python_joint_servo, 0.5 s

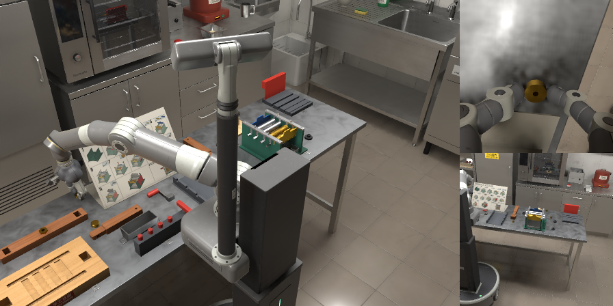R joints -29 69 -16 51 -10 71 -6, 754 250 875, 4 -9 -99, 100 8 3, 25, tips 0 -26 176, 30 121 160, 0 22 178, -30 125 157. Torso joints 816. Base. Camera -694 771 2115, 58 -57 -59, -70 -72 1
arm.servo_j([-0.499, 1.206, -0.271, 0.891, -0.171, 1.247, -0.109])
arm.gripper.move(0.025)
arm.move_thumb(0.000, -0.026, 0.176)
arm.move_index(0.030, 0.121, 0.160)
arm.move_middle(0.000, 0.022, 0.178)
arm.move_ring(-0.030, 0.125, 0.157)
torso.move(0.816)
base.move(0.000, 0.000, 0.000)

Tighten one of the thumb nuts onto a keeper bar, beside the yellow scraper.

arm.servo_j([-0.509, 1.221, -0.273, 0.862, -0.176, 1.264, -0.100])
arm.gripper.move(0.005)
arm.move_thumb(0.000, -0.012, 0.171)
arm.move_index(0.030, 0.110, 0.169)
arm.move_middle(0.000, 0.000, 0.170)
arm.move_ring(-0.030, 0.110, 0.169)
